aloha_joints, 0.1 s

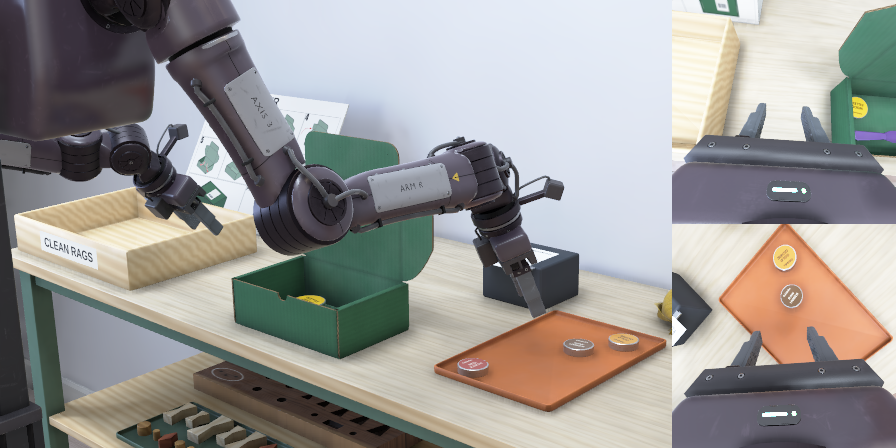R joints 14 22 -2 78 -32 -69 74, 579 -360 89, 33 -18 -93, -64 -76 -8, 65. L joints -21 39 -25 121 11 -51 37, 436 209 134, 67 0 -74, 0 -100 0, 50. Torso joints 932. Base. Camera -669 -1228 631, 68 68 -27, 70 -71 -4
[-0.374, 0.686, -0.428, 2.120, 0.186, -0.895, 0.642, 0.46, 0.248, 0.385, -0.042, 1.355, -0.566, -1.197, 1.298, 0.59, 0.932, 0.000, 0.000, 0.000]

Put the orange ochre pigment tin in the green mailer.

[-0.375, 0.687, -0.428, 2.120, 0.186, -0.894, 0.642, 0.46, 0.426, 0.433, -0.227, 1.103, -0.363, -1.115, 1.277, 0.59, 0.932, 0.000, 0.000, 0.000]
